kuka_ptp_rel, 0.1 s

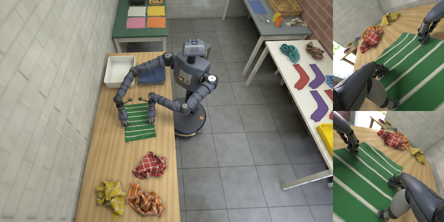R joints 79 35 -83 56 109 -57 -40, 682 -208 20, -6 6 -100, 61 80 1, 79, tips 15 0 124, 21 94 125, 4 94 125, -13 94 121, -28 95 107. L joints 85 -2 -98 84 51 -99 124, 544 -69 20, 6 -6 -100, -80 -60 -1, 79, tips 15 0 124, 21 -94 125, 4 -94 125, -12 -94 121, -27 -95 107. Torso joints 591. Base. Camera 1068 555 1423, -41 -33 -85, -62 78 -1

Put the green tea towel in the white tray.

R: PTP_REL {A1 -0.09, A2 0.07, A3 -0.04, A4 0.25, A5 -0.08, A6 0.15, A7 0.15}
R: GRIP(79.0)
L: PTP_REL {A1 -0.10, A2 -0.02, A3 -0.07, A4 -0.11, A5 -0.09, A6 0.10, A7 -0.01}
L: GRIP(78.7)
